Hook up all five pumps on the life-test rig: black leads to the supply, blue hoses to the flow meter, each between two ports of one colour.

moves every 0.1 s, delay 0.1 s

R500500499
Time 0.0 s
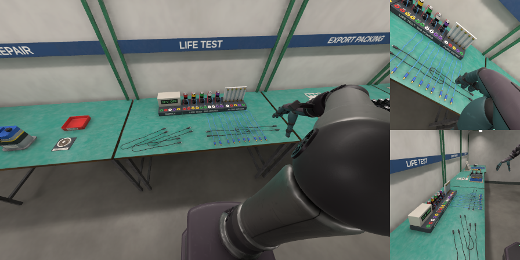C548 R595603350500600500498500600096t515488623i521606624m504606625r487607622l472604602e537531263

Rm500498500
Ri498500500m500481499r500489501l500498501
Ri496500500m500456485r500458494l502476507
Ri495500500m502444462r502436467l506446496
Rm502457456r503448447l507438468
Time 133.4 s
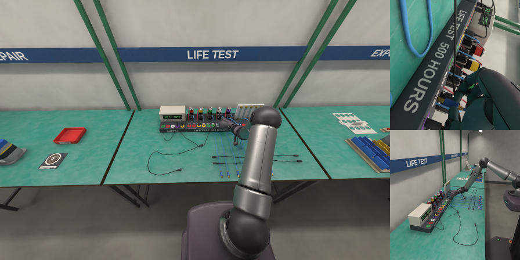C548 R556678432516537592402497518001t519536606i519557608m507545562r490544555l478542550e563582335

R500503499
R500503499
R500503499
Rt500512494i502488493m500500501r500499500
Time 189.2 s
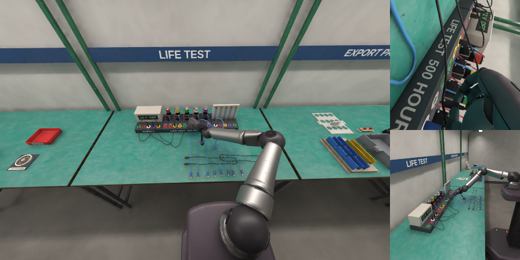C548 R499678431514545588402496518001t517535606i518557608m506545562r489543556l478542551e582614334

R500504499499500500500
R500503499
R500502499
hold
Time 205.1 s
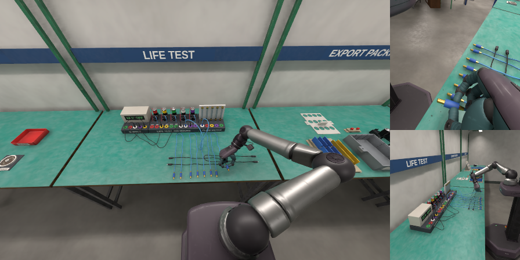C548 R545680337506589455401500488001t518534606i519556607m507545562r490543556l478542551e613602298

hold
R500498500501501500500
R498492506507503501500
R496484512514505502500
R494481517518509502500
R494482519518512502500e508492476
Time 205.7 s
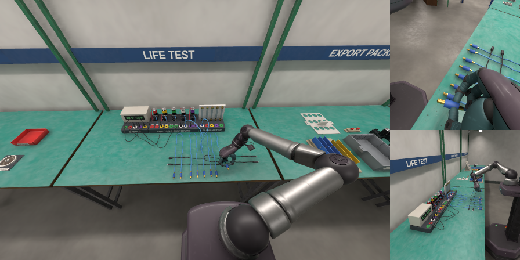C548 R545678339504592461400500491001t518534606i519556607m507545562r490543556l478542551e613600295

R494485519517515501500
R494487519516516501500
R493489519515517500500
R493490519514517499500
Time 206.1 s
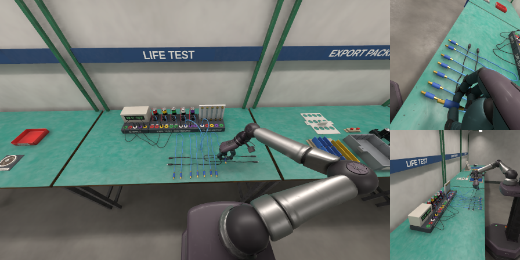C548 R543672347498598481400499507001t518534606i519556607m507545562r490543556l478542551e616597287

R493491520514518498500
R492493521514518498500
R492493522514518497500
R491494523514517496500t502508496
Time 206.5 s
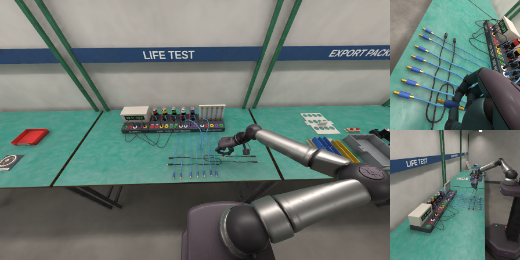C548 R540669355498600498404498528001t518534606i519556607m507545562r490543556l478542551e615591282

R490494526515516495500
R489495529516515494500
R488496533517512493500t501510495i501489494
R486497537518508492500t501512494i502488492
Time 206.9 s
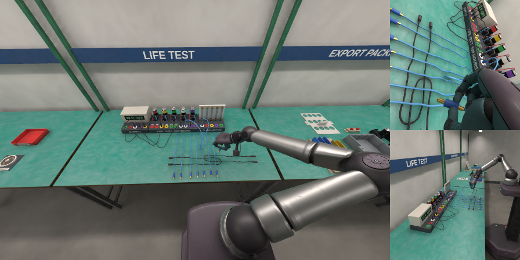C548 R538668365505599515411498546002t520534606i519556607m507545562r490543556l478542551e608577285

R485497540519502491500t501514492i503486491
R486497542520496491500t501516491i503485489
R487497540519491492500t502518490i504483488
R489499537518487493500t502519489i504482487
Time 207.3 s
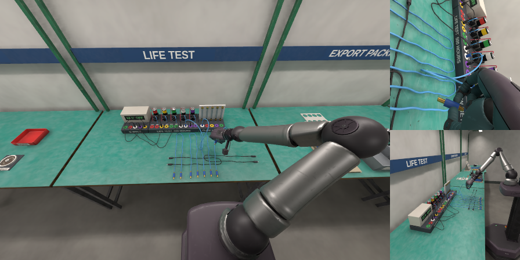C548 R534667380516592535413497550001t520534606i519556607m507545562r490543556l478542551e587558298

R491501534516485494500t501517490i503483488
R492503531515483495500t501513493i503487491m500500499e516528519
R493504527513484497500t501508496i502491494r500501499l500501499e533540513
R495503524512485498500r500500499e534542509
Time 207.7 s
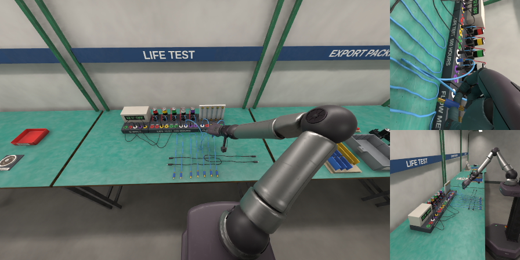C548 R530667393515582555406495533001t520534606i519556607m507545562r490543556l478542551e582561307

R496502524511486499500t501512494i503488492e522533510
R496503525512485499500t500514492i502486490m500500501l501500501e502519516
R494504527513483499500t500511495i502489493e490512521
R493506529514482499500t500507497i502492495e488515524
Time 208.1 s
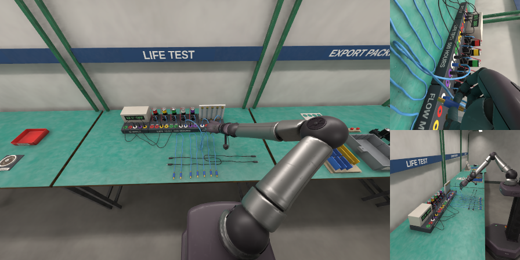C548 R528668403506573568401494515001t520534606i519556607m507545562r490543555l478543550e590572311

R494507530514482500500e492522524
R495507532515484501500t499509495i502490495
R495508535517485502500
R495510539518488503500
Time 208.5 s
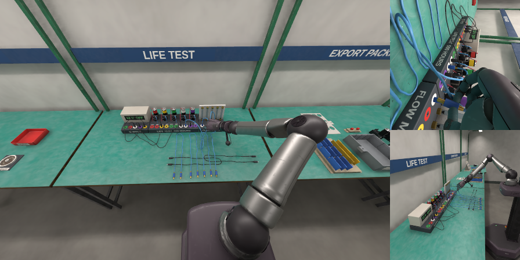C548 R526670414491561579400493493002t519534606i519556607m507545563r490543555l478542551e587579319

R496511539517492503500
R497510535512496503500
R498507526
R499503515
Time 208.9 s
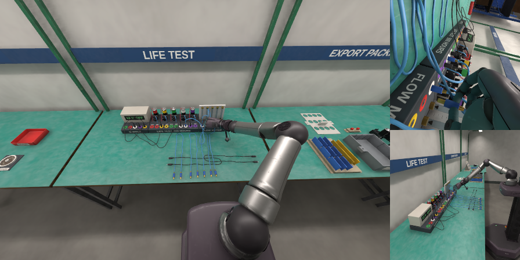C548 R524673428479544587402493480001t519534606i519556608m507545563r490543555l478542551e586593326

R499500506501500500500
R500499501
hold
hold
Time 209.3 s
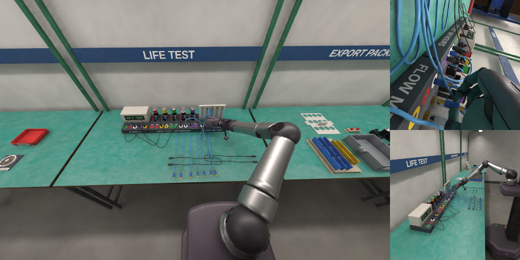C548 R524674432479542588402493480001t519534606i519556608m507545563r490543555l478542551e585596329

hold
hold
hold
R500498499
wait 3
R500506498501500500500
R500512496502500500500
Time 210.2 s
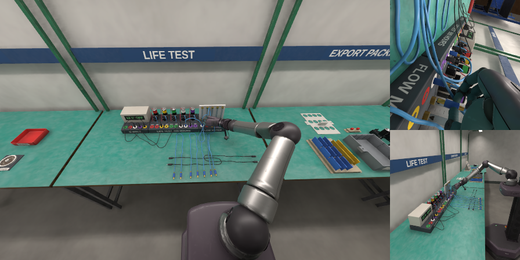C548 R524674432479542588402493480001t519534606i519556608m507545563r490543555l478542551e585596329

R501514496e507517500
R500510497502500501500
R500507498
R500505499
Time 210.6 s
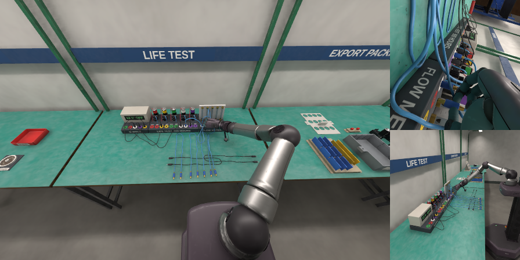C548 R524678431479540589402493480001t519534606i519556608m507545563r490543555l478542551e587600328

R500504499
R500503500
R499503499
R499503499t501511495i502489494r500500501
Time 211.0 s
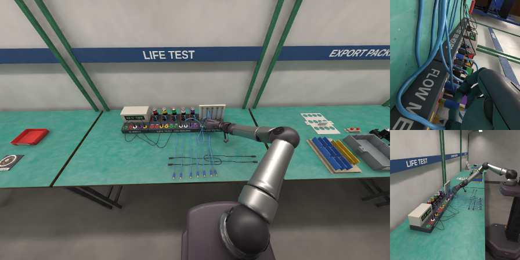C548 R524679431478539589402492480001t518534606i519556608m507545563r490543555l478542551e587602329

R500503499t501513493i502487492
Rt502515492i503485491
Rt502517490i502483489
Rt503519489i503481488
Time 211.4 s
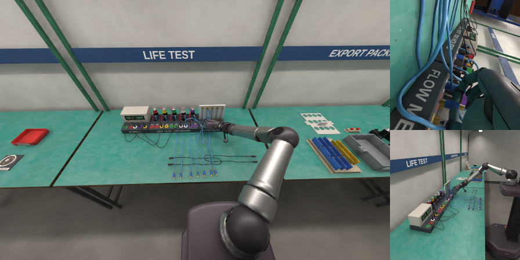C548 R523680431478539589402492479001t517535606i520556608m507545563r490543556l478542551e587603329

Rt503521487i504480486
Rt504524484i506477483
R500505499t504527481i506475480
R501508499
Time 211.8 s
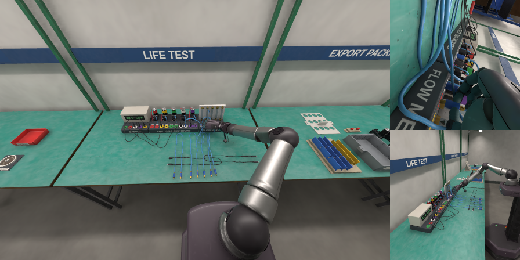C548 R524680431478539589402492480001t517535606i519556608m507545563r490543556l478542551e587603329

R502511499i506474479
R503513500t505527481
R504513501
R505514502500500499500
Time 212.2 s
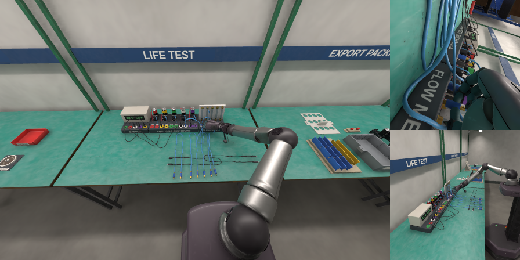C548 R524681432478539589402492479000t516536606i518557608m507545563r490543556l478542551e587604330

R508514500
R510514498
R508514495
R504514493
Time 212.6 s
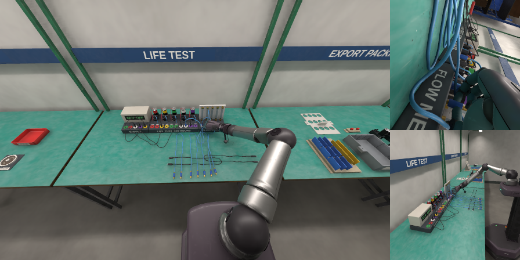C548 R525683432477538590403492479000t514538605i518558609m507545563r490543556l478542551e587606331

R500513496
R499511500i507470477
R501511503
R505511505
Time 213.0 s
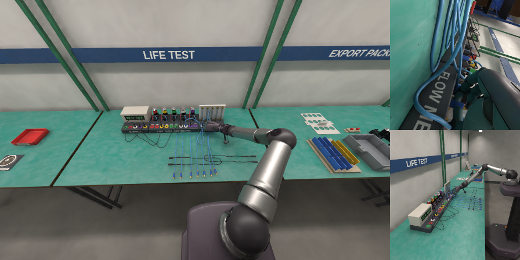C548 R524684432478539590402492479000t513539605i518559609m507545563r490543556l478542551e587606330

R509511502
R510509499
R505504496
R498499495t508523483i507470478l500499500
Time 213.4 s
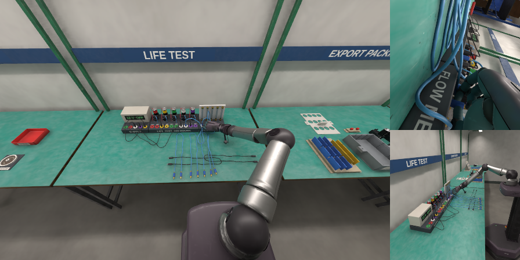C548 R525684432477539589403492479000t513539605i518559609m507545563r490543556l478542551e587606331

R497498495t507516489i505477485m500499503r500499502l500499501
R497498495t505503498i501493495m500498507r500499503l501497503
Rt504492502i499505499m500499507r500498508l500499505
Rt503490502i499508499m500500506r500498507l500499504
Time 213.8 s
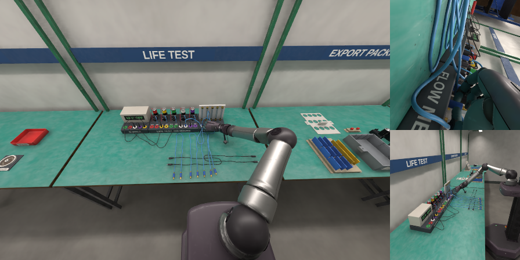C548 R524683431478539589402493479000t514537606i518558609m507544565r490542558l478541552e587605329

Rt503490502i499509499m500501504l500499503
Rt502493500i499507500r500499503l500500502
Rt502496499m500500503r500500502
Rt501498498i500503500l501500502
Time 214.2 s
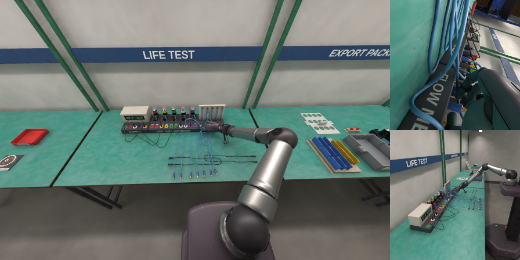C548 R524683430478539589402493479014t518527608i517567607m507544572r490540565l478539557e587605329

R500498500t500499499i500501500
R499497500t500500499
R498492500t500501500i500499501l500500501e501498499
R498487500t499502500
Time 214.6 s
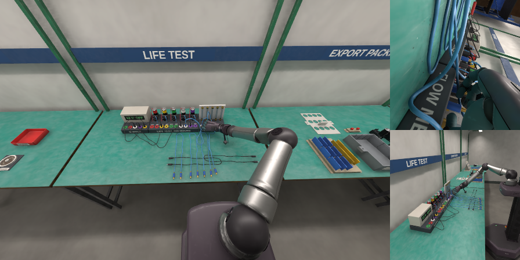C548 R524683430478539589402493479016t518525606i517569607m507544574r490540566l479539559e587604329

R499486500i500498501
R499489500t499502500
Ri500499500
R499497499i500499500
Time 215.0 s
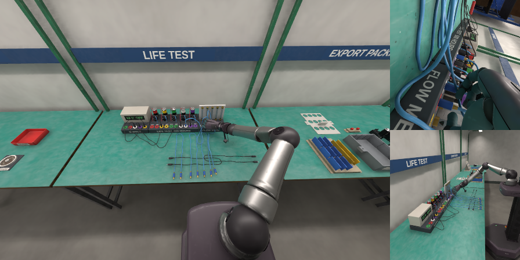C548 R523679431478539589402493479013t518527606i517566608m507544574r490540566l479539559e587602328

hold
hold
hold
R500496490
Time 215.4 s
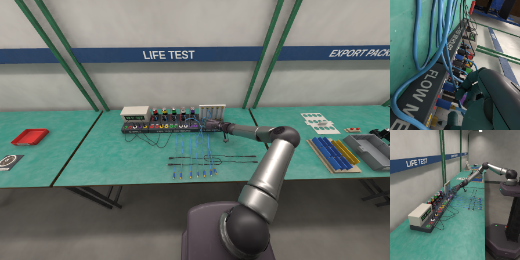C548 R523679431478539589402493479012t517528606i518565608m507544574r490540566l479539559e587602328

R500492481
R501486469
R501481462e522481475
R501476457e524479470
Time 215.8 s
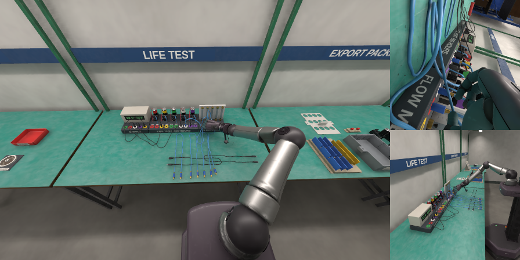C548 R523677425478539589402493479012t517528606i517565608m507544574r490540566l479539559e590599325

R501473456e523477468
R501470458e519475468
R501471462
R500480474
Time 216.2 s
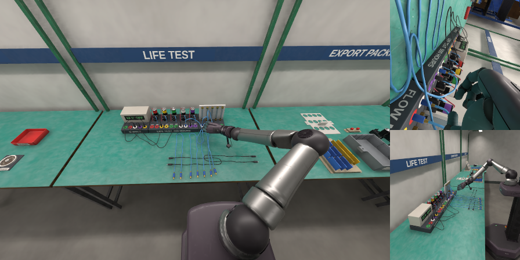C548 R523668411478539590402493480012t517528606i517565608m507544574r490540566l479539559e599591314

hold
hold
hold
R500499499
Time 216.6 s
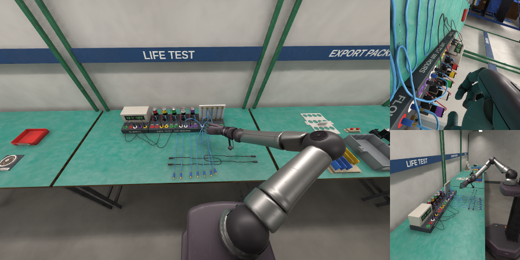C548 R523663405478539589402493480012t517528606i517565608m507544574r490540566l479539559e601586309

hold
R502500500500501500500
R505501503499503498500
R512503507497506496500
R520505510495510494500e496491499
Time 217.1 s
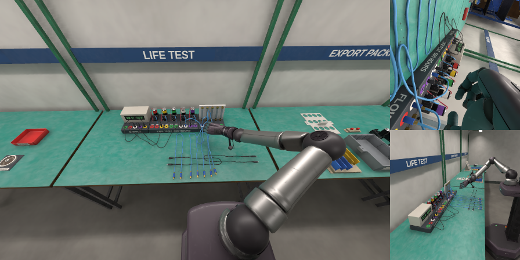C548 R525663405481540590402494481012t517528606i517565608m507544574r490540566l479539559e601586309

R528507512493514492500e494488499
R536509513491517490500e494486498
R544511511488520488500e492483497
R550512506485522487500e491481496
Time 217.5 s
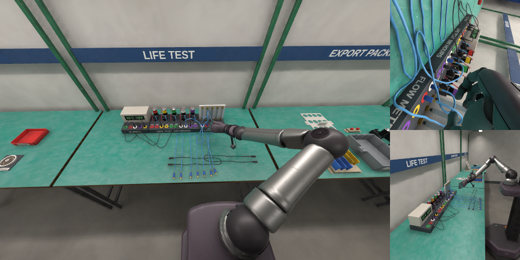C548 R536666410500549587400503498012t517528606i517565608m507544574r490540566l479539559e599583308

R555512499482524486500e490478495
R556511490479524486500
R555510479475523486500e487475494
R551507468472522488500e484473493
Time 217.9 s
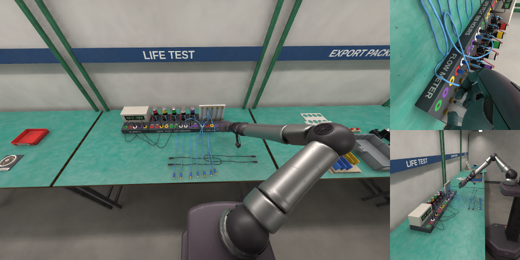C548 R556672408532565570405521523012t517528606i517565608m507544574r490540566l479539559e596576306

R542504457469521490500e482473493
R528503449466517493500e480475496
R509502444464511496500e477479502
R490501443463505500500e474482508
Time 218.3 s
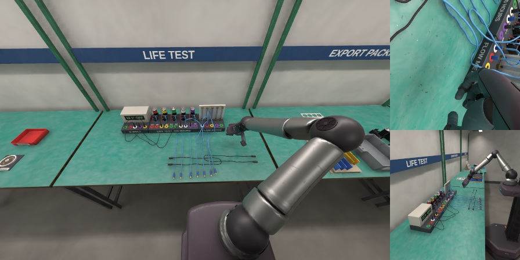C548 R570674392552579532415542532012t517528606i517565608m507544574r490540566l479539559e590566304

R476496443463501504500e472485511
R466489445464498508500e472486512
R460482448466495512500e473488511
R456475453470494515500e474489509
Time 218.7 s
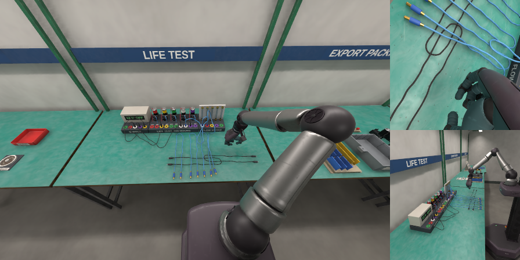C548 R562673371547588495413547513012t517528606i517565608m507544574r490540566l479539559e581560306

R454470458473493518500e476490507
R454466464477493519500e478491506
R457465470480493519500e480492506
R461466476484493519500e482494505
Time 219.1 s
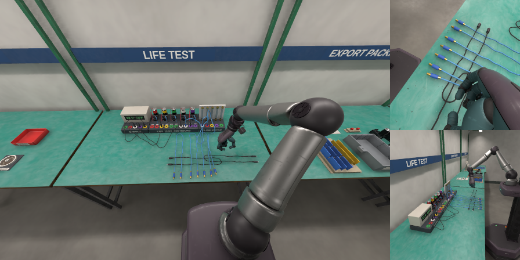C548 R546662356530591470404529492012t517528606i517565608m507544574r490540566l479539559e573556309

R467469481487494518500e485495504
R473472485490495515500e488497503
R479477489492496512500e491498502
R486484492495497509500e494499502
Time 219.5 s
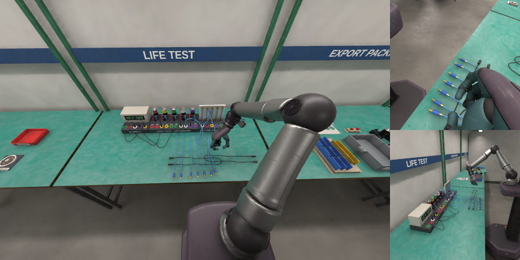C548 R534652350514590459402507482012t517528606i517565608m507544574r490540566l479539559e567553309

R492491496497499505500
hold
hold
hold
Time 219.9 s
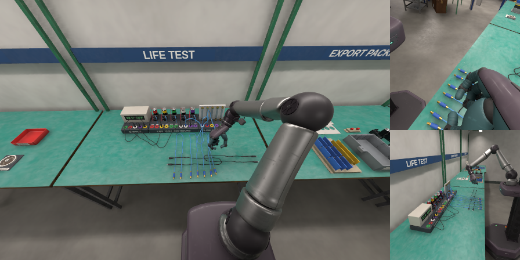C548 R531649348509589456402500481012t517528606i517565608m507544574r490540566l479539559e566553310

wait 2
R500513498
R500528498
R501543498
R501551499
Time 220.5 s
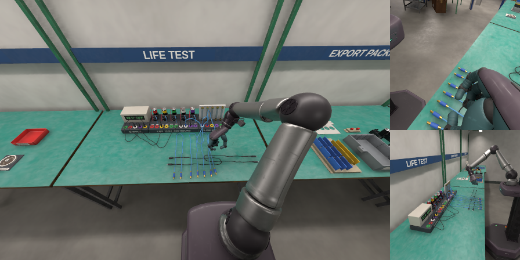C548 R530653348509589455402500481012t517528606i517565608m507544574r490540566l479539559e566555312

R501555499
R500555499
R500551499
R500544499
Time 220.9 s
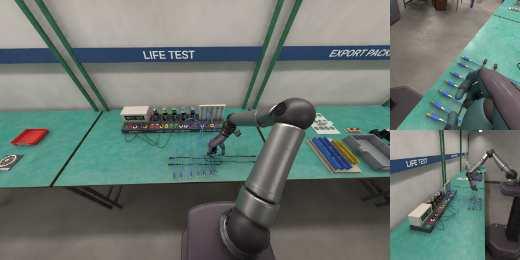C548 R531671348509589455402500481012t517528606i517565608m507544574r490540566l479539559e569564320

R500534499
R500525499
R500514499
hold
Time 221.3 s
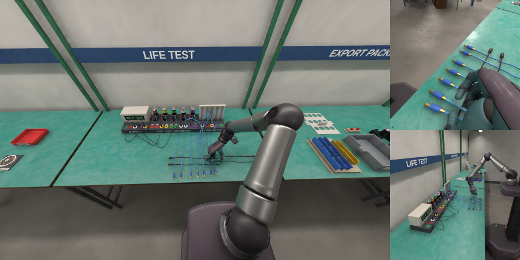C548 R531685348509589455402500481012t517528606i517565608m507544574r490540566l479539559e571573326

hold
hold
R504505486
R506511475500501500500
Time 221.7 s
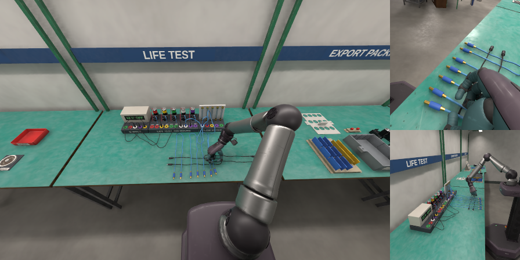C548 R531686348509589455402500481012t517528606i517565608m507544574r490540566l479539559e571574327

R507521473500502500500
R504527481
R502527490
R501522496
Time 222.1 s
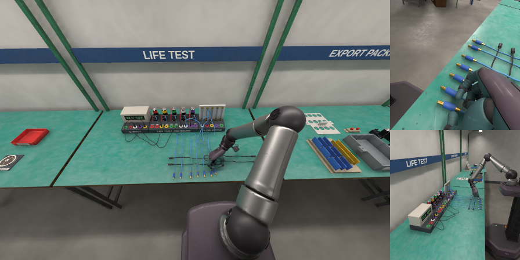C548 R532692341508589455402500482012t517528606i517565608m507544574r490540566l479539559e574576326

R501513499
R503507499
R506505498
R509504499
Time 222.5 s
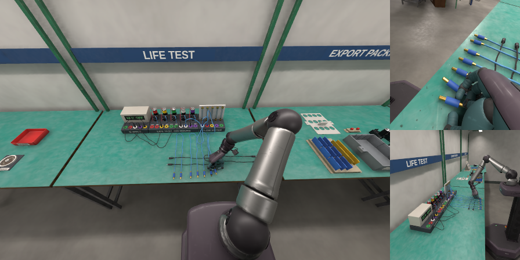C548 R532697340507589455402499483012t517528606i518565607m507544574r490540566l479539559e575580328

R511504499
R511503499
R508496499
R503487502
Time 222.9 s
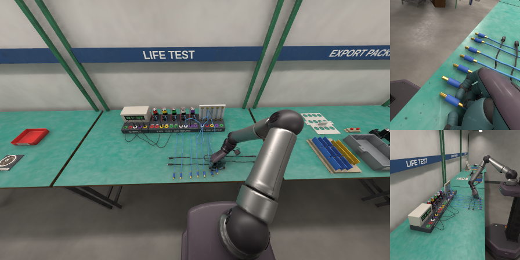C548 R535698340507589455401499483012t517528606i517566608m507544574r490540566l479539559e576580327

R501478507t500500501
R499473511
R498473516
R498478517
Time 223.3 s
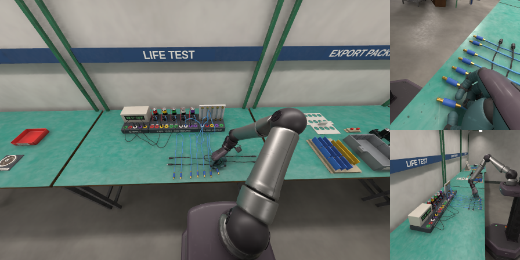C548 R536692342508589455402500483012t517528606i517565608m507544574r490540566l479539559e576576325

R499486513
hold
R500497501
hold
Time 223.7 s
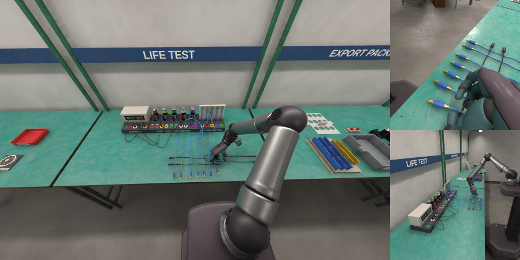C548 R536686347508589455402500482012t517528607i517565608m507544574r490540566l479539559e574574325

hold
R499507487500498500500
R498515477500496500500
R499524476
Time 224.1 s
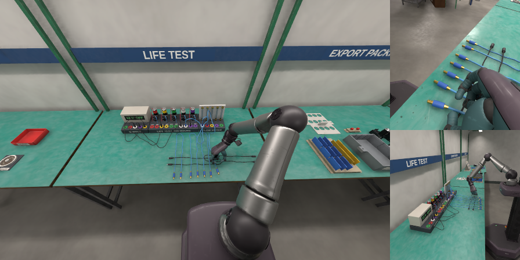C548 R536687346508589455402500482012t517528607i517565608m507544574r490540566l479539559e574574325

R499529483e501516510
R500528491e500518511
R500522496
R500513499
